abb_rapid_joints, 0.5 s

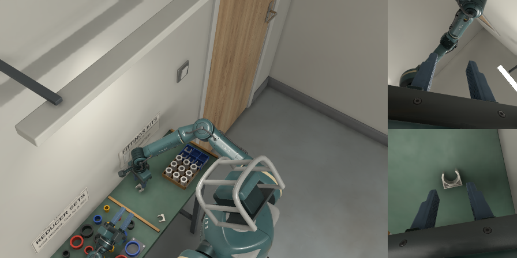R joints 98 15 -124 71 -71 63 152, 544 -99 61, 0 0 -100, 98 -22 0, 43. L joints 15 11 2 87 -60 89 -139, 445 110 200, -1 -94 34, 47 29 83, 45. Torso joints 476. Base. Camera -111 683 1764, 29 -55 -78, -83 -55 8
T_ROB_R: MoveAbsJ [97.5,14.6,-124.0,70.7,-70.9,62.9,151.8], vmax, fine, tool0;
T_ROB_R: g_MoveTo 43.2;
T_ROB_L: MoveAbsJ [15.3,10.6,2.5,86.9,-60.4,89.0,-138.7], vmax, fine, tool0;
T_ROB_L: g_MoveTo 44.9;
Set_torso [476.2];
Set_base [0.0,0.0,0.0];

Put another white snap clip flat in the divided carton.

T_ROB_R: MoveAbsJ [93.1,13.3,-125.0,67.6,-72.5,59.9,151.1], vmax, fine, tool0;
Set_base [-0.1,-0.1,0.0];
